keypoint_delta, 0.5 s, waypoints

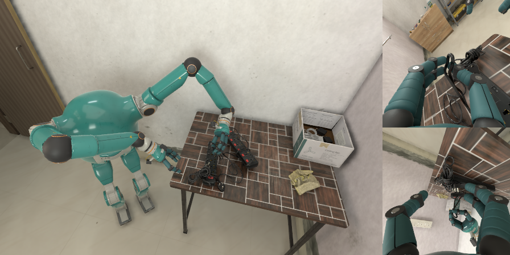R -66 821 616, 72 70 -5, -14 22 97, 72, tips 0 -45 146, 12 44 147, -12 44 147. L 124 792 674, -31 39 -86, -58 64 50, 1, tips 0 11 146, 12 -7 147, -12 -8 147. Camera 972, 0 68 73, 100 0 0

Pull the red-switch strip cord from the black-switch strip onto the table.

R500500500500500496499502504t500500500i500500500m500500500 L532492547593507487598519503t500481491i500514493m500514494
